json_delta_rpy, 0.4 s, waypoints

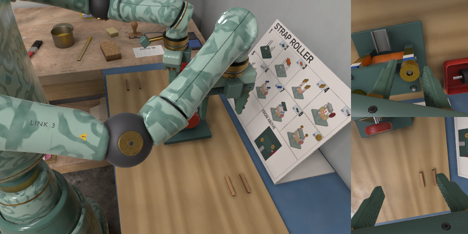R 568 -144 210, 0 0 -100, 100 -1 0, 80. L 504 73 147, 0 1 -100, 40 92 1, 38. Base. Camera 330 -609 686, 19 69 -70, 97 -23 3

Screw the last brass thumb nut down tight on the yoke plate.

{"right": {"position": {"x": 0.2, "y": 0.4, "z": 0.0}}, "left": {"position": {"x": -0.1, "y": 0.4, "z": 0.4}, "rotation": {"roll": -0.2, "pitch": -0.2, "yaw": 55.7}, "grip": 0.36}, "base": {"forward": 0.2, "left": 0.5, "turn_left": -0.1}}
